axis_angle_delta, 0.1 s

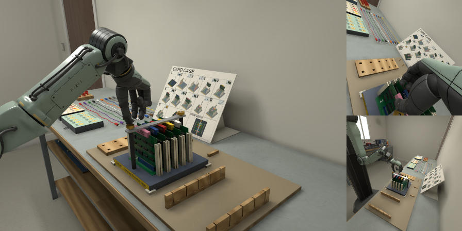R 516 141 191, 3 2 -100, 75 66 4, 36, tips 21 32 148, 31 86 150, 8 86 150, -13 48 80. Base. Camera 235 -585 447, 48 82 -32, 86 -51 -4

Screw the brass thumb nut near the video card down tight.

position: 0.9 -0.9 0.0; rotation: 0.60 -0.52 0.61 0.2; gripper: 3.6; thumb: -0.3 -0.1 0.0; index: 0.0 0.0 0.0; middle: 0.0 0.0 0.0; ring: 0.0 0.0 0.0
base: 0.0 0.0 0.0
